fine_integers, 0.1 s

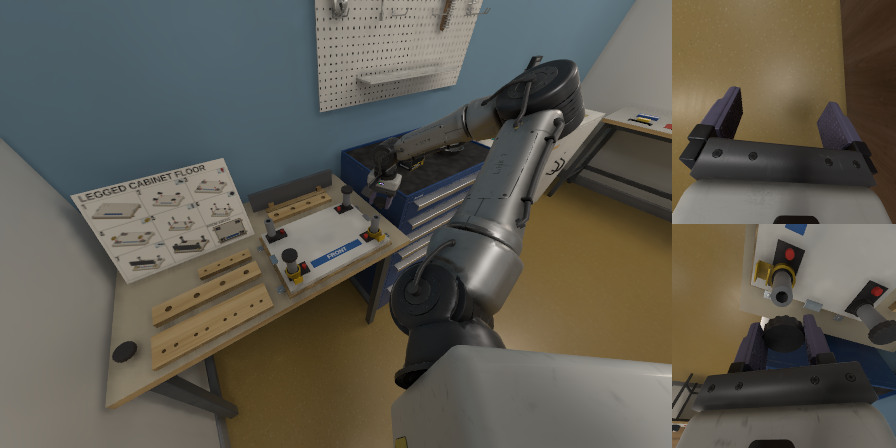R 69 -698 1016, 0 0 -100, 92 -39 0, 46. L 75 360 392, -31 43 -84, 93 31 -19, 94. Base. Head -85 44. Camera 167 -82 1490, 6 -72 -69, -100 -9 0
6932,-69750,101602,26204,17307,-54,4558,7476,35959,39186,-15697,-20628,-2202,9400,0,0,0,-14823,7678

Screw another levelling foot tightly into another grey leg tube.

7524,-68494,100602,26204,17323,-58,3968,7481,35967,39188,-15697,-20627,-2202,9400,-6,-7,-2,-14803,7690
